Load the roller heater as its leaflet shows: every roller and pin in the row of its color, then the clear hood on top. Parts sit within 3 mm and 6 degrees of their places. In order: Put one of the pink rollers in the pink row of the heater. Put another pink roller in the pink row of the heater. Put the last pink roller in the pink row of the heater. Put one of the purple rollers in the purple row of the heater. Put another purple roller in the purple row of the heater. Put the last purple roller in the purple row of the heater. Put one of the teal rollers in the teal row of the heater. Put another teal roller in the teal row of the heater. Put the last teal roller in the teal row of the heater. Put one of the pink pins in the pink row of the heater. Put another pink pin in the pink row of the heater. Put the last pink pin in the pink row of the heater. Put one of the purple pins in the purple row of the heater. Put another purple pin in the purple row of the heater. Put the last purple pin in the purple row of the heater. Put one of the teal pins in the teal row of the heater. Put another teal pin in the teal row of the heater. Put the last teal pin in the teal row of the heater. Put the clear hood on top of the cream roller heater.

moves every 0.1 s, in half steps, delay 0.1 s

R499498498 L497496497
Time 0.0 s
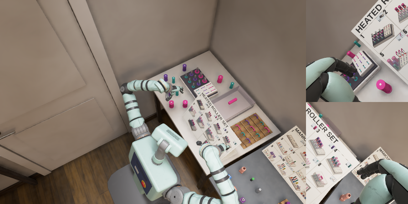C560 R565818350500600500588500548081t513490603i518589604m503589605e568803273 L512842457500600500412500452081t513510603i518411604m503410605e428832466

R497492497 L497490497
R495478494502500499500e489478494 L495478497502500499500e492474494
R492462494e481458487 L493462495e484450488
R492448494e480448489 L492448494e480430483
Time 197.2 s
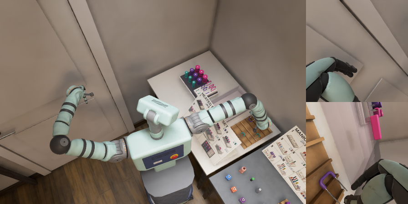C560 R652888436538588527451494587015t512520605i513558605m506537563e609790411 L372800438500600500532500405081t513510603i518411604m503410605e373751342

R506488501495498522500i500510500
R509496504492498521500
R510502505492496521500
R510502505491496520500
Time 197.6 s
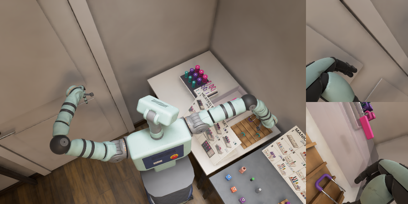C560 R653888437522595523451490587028t512511605i513568605m506537563e610794411 L372800438500600500532500405081t513510603i518411604m503410605e373751342

R510502505488498519500
R511502507487500517500
R511502507486500516500
R511502507485500517500
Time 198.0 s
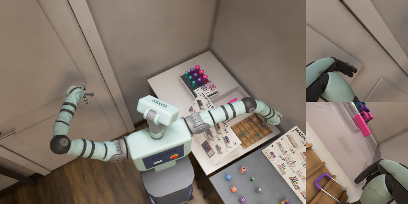C560 R655890439508599514451492587029t512511605i513568605m506537563e611801411 L372800438500600500532500405081t513510603i518411604m503410605e373751342

R510502505484500515500
R509502506483502511500
R505500504490502506500
R501498502497502502500
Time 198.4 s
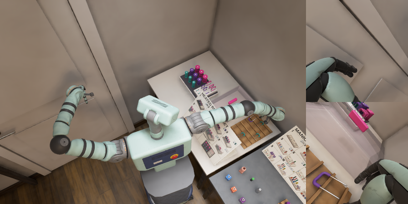C560 R657891440499600502452497588029t512511605i513568605m506537563e611810410 L372800438500600500532500405081t513510603i518411604m503410605e373751342

hold
hold
R501468497t500502500i500499500
R501444497t500504500i500498500
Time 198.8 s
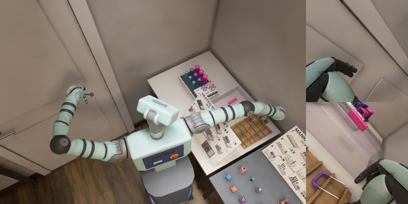C560 R658889440499600502453498588028t512511605i513568605m506537563e611808411 L372800438500600500532500405081t513510603i518411604m503410605e373751342

R498456497t500506500i500496500m500500498
R496482498t500501500i500499500m499500500
Ri500499500
Rm500500501
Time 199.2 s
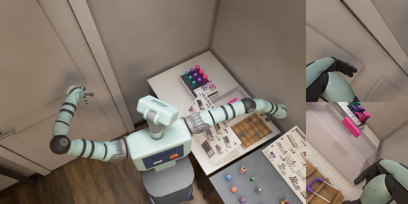C560 R657883440499600502453498588024t512515605i513565606m505537562e611802411 L372800438500600500532500405081t513510603i518411604m503410605e373751342

hold
R493496493503498493500
R483498487507496489500
R478496488509496487500
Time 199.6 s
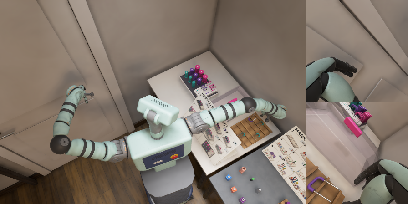C560 R656884439503600505451498587025t512514605i513565606m505537563e610798411 L372800438500600500532500405081t513510603i518411604m503410605e373751342

R478498488508496486500
R476506484508496486500
R476512484507496489500
R484508489505498492500
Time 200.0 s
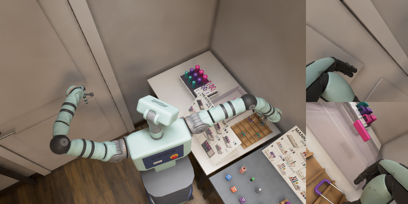C560 R651886436513598511449498586025t512514605i513565606m505537563e609791411 L372800438500600500532500405081t513510603i518411604m503410605e373751342

hold
hold
hold
R499520498500506500500
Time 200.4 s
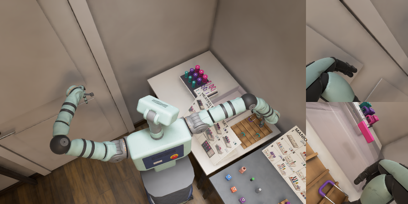C560 R651886436515598511449498586025t512514605i513565606m505537563e609791411 L372800438500600500532500405081t513510603i518411604m503410605e373751342

R498540497498512501500
R500532496498510501500
R499514498
R499504498
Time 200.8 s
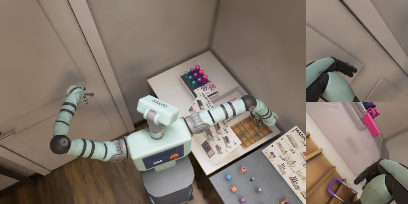C560 R651893435515598510454498589025t512514605i513565606m505537563e610796411 L372800438500600500532500405081t513510603i518411604m503410605e373751342

hold
hold
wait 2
R499500498
R499506498
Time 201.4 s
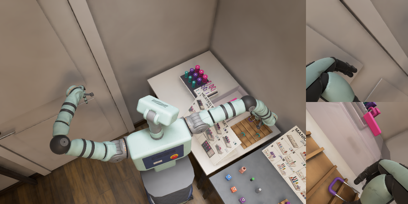C560 R651894435515598510454498589025t512514605i513565606m505537563e610796411 L372800438500600500532500405081t513510603i518411604m503410605e373751342

R499508498
R499506498502500499500
R499504498
R499502498
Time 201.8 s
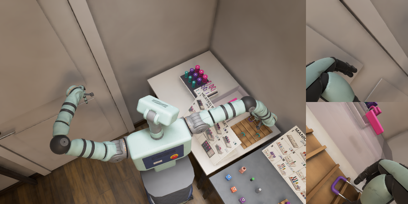C560 R651896435515598510454498589025t512514605i513565606m505537563e610798411 L372800438500600500532500405081t513510603i518411604m503410605e373751342

hold
hold
Rt500501500i500498500
Rt500505500i500495500
Ri500495500
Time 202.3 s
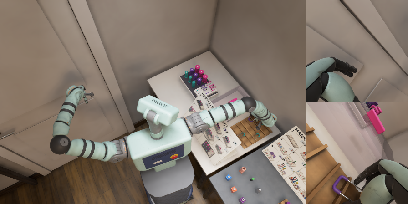C560 R651896435515598510454498589023t512515605i513563606m505537563e611799411 L372800438500600500532500405081t513510603i518411604m503410605e373751342

Rt500505500i500494500
Rt500505500i500494500
Rt500502500i500499500
Rt501504499i501496499m500500499
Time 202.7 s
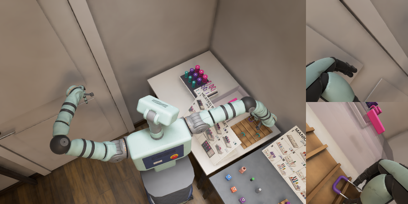C560 R651896435515598510454498589017t512518605i513559606m506537563e611799411 L372800438500600500532500405081t513510603i518411604m503410605e373751342

Rt501507498i501493498m500500497
hold
Rt500505499i500494499m500500497
Rt499498501i499502501m500500502
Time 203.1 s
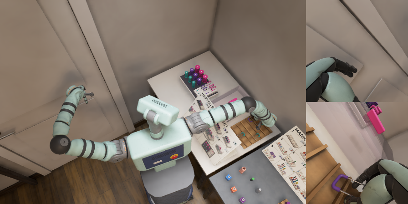C560 R651896435515598510454498589008t513525603i514552604m506537560e611799411 L372800438500600500532500405081t513510603i518411604m503410605e373751342

R497492499t499500501i499500501
R497488499499502503500t500501501i500498501
R499492498495500510500t500504500
R499498498490500518500t500504500
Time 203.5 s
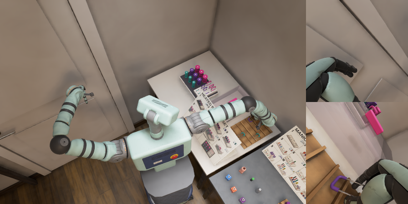C560 R650895435512599508454498589008t513524604i513553606m506537562e610799411 L372800438500600500532500405081t513510603i518411604m503410605e373751342

R497502499489500524500i500497499
R496502498489500524500t501505499i501493498m500500497
R498504497
R499504498t501505499m500500498
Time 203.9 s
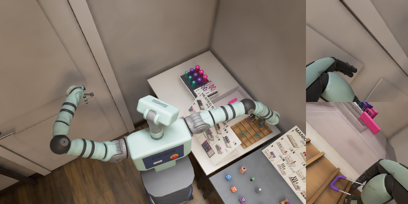C560 R650897435497600501455498589002t513528604i514548604m506537560e611805411 L372800438500600500532500405081t513510603i518411604m503410605e373751342

R499500498500500500500t500499500i500502500m500500501
Rt500496501i499506502m500500502
Rt500495501i499507502
Rt500494501i499506501
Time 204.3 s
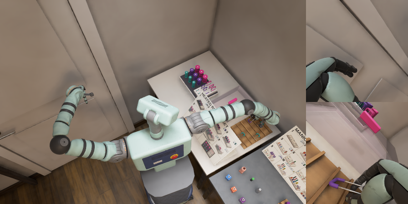C560 R650897435497600501455498589004t512527604i513551605m506537561e611806411 L372800438500600500532500405081t513510603i518411604m503410605e373751342

Rt500494500i499505500m500500501
Rt501491500i500509500
Rt501485500i500515500
Rt501484500i500516499
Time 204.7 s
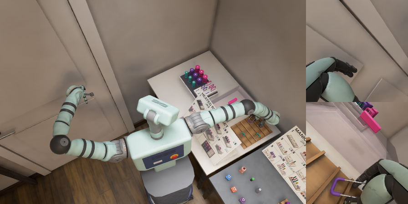C560 R650897435497600501455498589018t512519604i513560606m506537562e611806411 L372800438500600500532500405081t513510603i518411604m503410605e373751342

Rt502486500i500512499
Rt502490500i500502500
Rt502494499i500497500
Rt502497500
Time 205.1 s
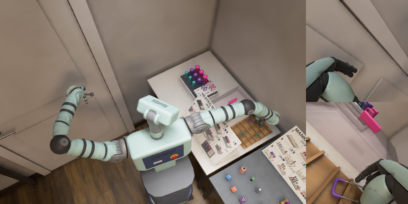C560 R650897435497600501454498589035t512505604i513569605m506537562e611806411 L372800438500600500532500405081t513510603i518411604m503410605e373751342

R499486498t502500500i500498500
R499472498t502502500
R496462498t500505500
R496460498t499506500
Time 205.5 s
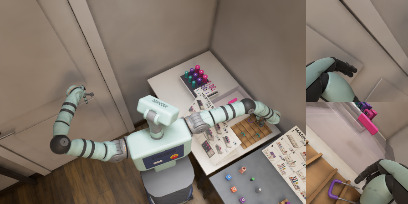C560 R650893435497600501455498589033t514506604i513567605m506537562e611802411 L372800438500600500532500405081t513510603i518411604m503410605e373751342

R499474498t499505500
hold
hold
R499496498
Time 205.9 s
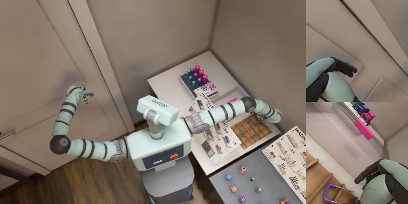C560 R650890435497600501455498589029t513511604i513567605m506537562e611799411 L372800438500600500532500405081t513510603i518411604m503410605e373751342

hold
R499494498500496500500i500501500
R497490499496478493500
R497486499491460486500
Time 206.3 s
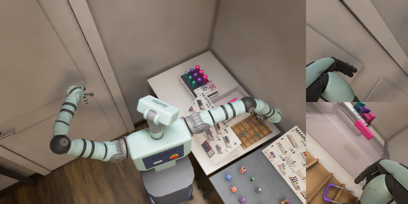C560 R650889435499600500448500586029t513511604i513567605m506537562e610799412 L372800438500600500532500405081t513510603i518411604m503410605e373751342

R497484499489450483500
R496488500489448483500
R494490499489446483500
R493492497489446486500
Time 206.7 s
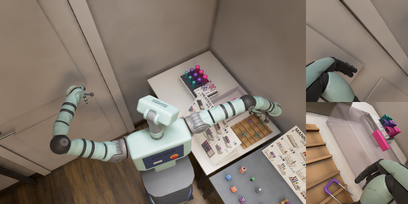C560 R650888435513599494420514559029t513511604i513568605m506537562e609796413 L372800438500600500532500405081t513510603i518411604m503410605e373751342

R493496497488446489500
R493498497488446489500
R492500495489446490500
R491500494489446490500
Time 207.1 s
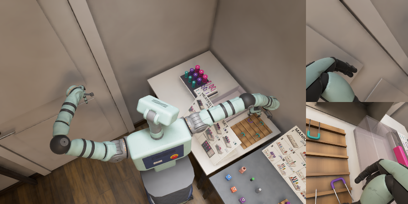C560 R649888435524597494405525520029t513511604i513568605m506537562e609795415 L372800438500600500532500405081t513510603i518411604m503410605e373751342

R491500494489446493500
R490500495489446493500
R492502495489444493500
R492500495488444496500
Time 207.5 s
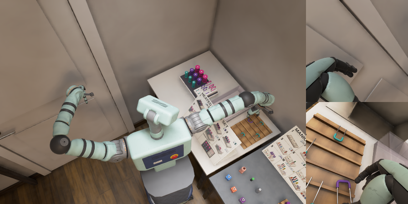C560 R647889434532595498408530477029t513511604i513568605m506537562e608793416 L372800438500600500532500405081t513510603i518411604m503410605e373751342

R492500495488446496500
R494500494488446496500
R494500494488446496500
R494500494487446499500
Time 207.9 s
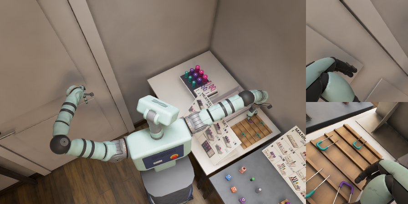C560 R646890434534594503427529439029t513511604i513568605m506537562e607791417 L372800438500600500532500405081t513510603i518411604m503410605e373751342

R494500494487444499500
R494500494487444499500
R494500494487446499500
R494500494486446500500
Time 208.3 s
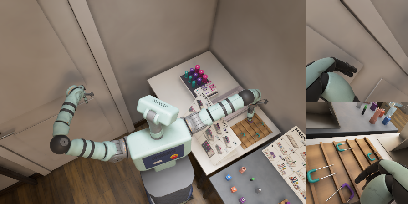C560 R645891433532594508459522411029t513511604i513568605m506537562e607790417 L372800438500600500532500405081t513510603i518411604m503410605e373751342

R494498494486446500500
R497498495486446500500
R497500495486446500500
R495500496486446500500
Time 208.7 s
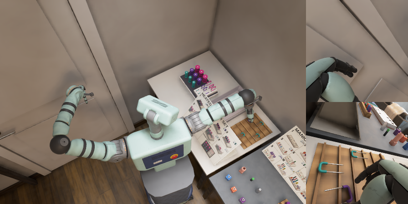C560 R644891433528596510500511401029t513511604i513568605m506537562e607788417 L372800438500600500532500405081t513510603i518411604m503410605e373751342

R495500496484446501500
R495500496484448501500
R497500495487456501500
R497500495491466501500
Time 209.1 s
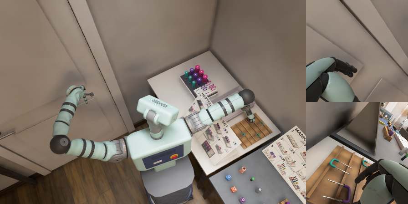C560 R643892432523597509538500407029t513511604i513568605m506537562e607787417 L372800438500600500532500405081t513510603i518411604m503410605e373751342

R498498497494480499500
hold
hold
R500494493503494498500
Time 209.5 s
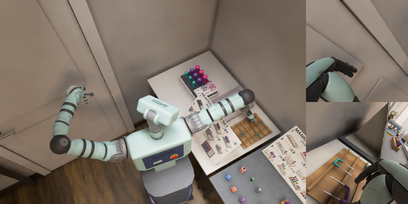C560 R643892432522597509546497411029t513511604i513568605m506537562e607787417 L372800438500600500532500405081t513510603i518411604m503410605e373751342

R498494489504486495500
R497494488504484495500
R497492488504484495500
R500492488504484495500
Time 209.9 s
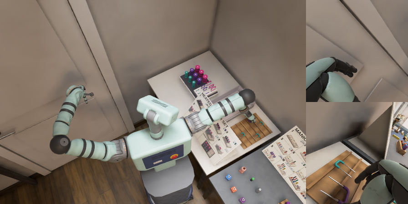C560 R643891430525596514556498417029t513511604i513568605m506537562e606784415 L372800438500600500532500405081t513510603i518411604m503410605e373751342

R500494488504484495500
R498494489504484495500
R497494488504484495500
R499494487504484495500
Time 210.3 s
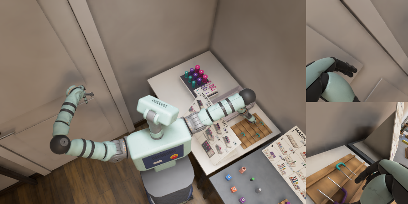C560 R643891428526594520565498424029t513511604i513568605m506537562e606782414 L372800438500600500532500405081t513510603i518411604m503410605e373751342

R498494489504482495500
R498492489504484495500
R498492489504486495500
R499496491503490498500
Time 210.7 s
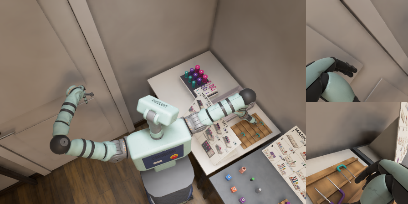C560 R643890427526593526574498433029t513511604i513568605m506537562e606781413 L372800438500600500532500405081t513510603i518411604m503410605e373751342

hold
R499496498
hold
R500498500500502500500
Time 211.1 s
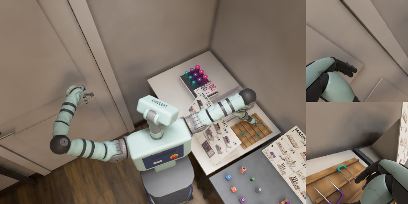C560 R643890426526593527575498434029t513511604i513568605m506537562e606780413 L372800438500600500532500405081t513510603i518411604m503410605e373751342

R503502505501508497500
R505508511504516495500
R507510515504520495500
R505512516504520495500
